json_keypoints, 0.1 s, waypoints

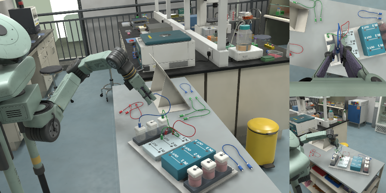R 706 39 248, 51 11 -86, 20 -98 -1, 11. Base. Camera 572 -1055 750, 9 91 -41, 99 -14 -8
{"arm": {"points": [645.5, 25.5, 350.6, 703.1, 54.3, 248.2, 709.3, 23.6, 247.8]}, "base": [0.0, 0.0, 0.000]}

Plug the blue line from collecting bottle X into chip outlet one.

{"arm": {"points": [630.7, -49.4, 238.4, 692.4, 2.1, 148.2, 706.2, -23.3, 147.7]}, "base": [0.2, 0.6, 0.000]}
